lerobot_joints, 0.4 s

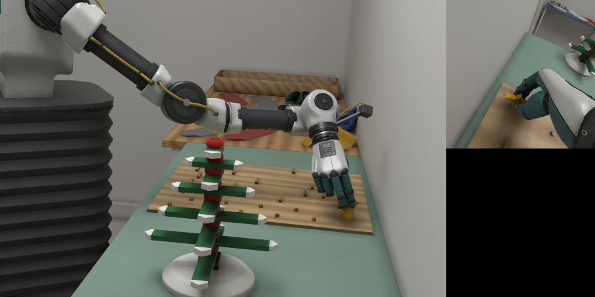R joints 50 16 40 -30 -86 120, 571 -526 52, 27 -19 -94, -55 -83 1, 5, tips 15 36 124, 24 56 125, 6 56 125, -10 41 58, -21 40 53. Torso joints 304. Base. Camera -222 -1560 513, 41 87 -27, 91 -41 5
{"j1.pos": 49.8, "j2.pos": 16.4, "j3.pos": 40.4, "j4.pos": -30.5, "j5.pos": -86.4, "j6.pos": 119.8, "grip.pos": 5, "thumb_x.pos": 15.0, "thumb_y.pos": 35.9, "thumb_z.pos": 123.9, "index_x.pos": 24.2, "index_y.pos": 55.6, "index_z.pos": 125.5, "middle_x.pos": 6.4, "middle_y.pos": 56.0, "middle_z.pos": 125.3, "ring_x.pos": -9.8, "ring_y.pos": 40.7, "ring_z.pos": 58.4, "little_x.pos": -21.4, "little_y.pos": 40.2, "little_z.pos": 53.1, "t1.pos": 304.3, "forward.pos": 0.0, "left.pos": 0.0, "turn_left.pos": 0.0}

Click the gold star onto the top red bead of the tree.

{"j1.pos": 48.9, "j2.pos": 17.8, "j3.pos": 50.9, "j4.pos": -29.0, "j5.pos": -92.6, "j6.pos": 112.1, "grip.pos": 0, "thumb_x.pos": 16.9, "thumb_y.pos": 52.2, "thumb_z.pos": 117.8, "index_x.pos": 22.3, "index_y.pos": 47.2, "index_z.pos": 122.4, "middle_x.pos": 5.6, "middle_y.pos": 47.3, "middle_z.pos": 121.3, "ring_x.pos": -9.9, "ring_y.pos": 41.4, "ring_z.pos": 57.2, "little_x.pos": -21.4, "little_y.pos": 41.2, "little_z.pos": 51.4, "t1.pos": 304.4, "forward.pos": -0.1, "left.pos": 0.0, "turn_left.pos": 0.0}
